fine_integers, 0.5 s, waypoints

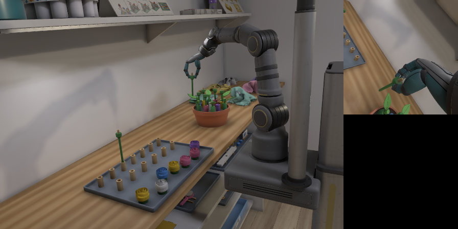R 461 -167 289, 10 3 -99, 96 28 10, 15, tips 13 24 104, 20 52 105, 5 52 105. Base. Camera -167 1029 524, 51 -81 -30, -85 -51 -8
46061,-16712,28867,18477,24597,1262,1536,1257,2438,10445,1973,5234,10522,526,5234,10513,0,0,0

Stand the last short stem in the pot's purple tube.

39235,-28958,25191,19594,23694,1088,80,1354,3677,10073,1872,4674,10399,499,4752,10311,-2,11,3
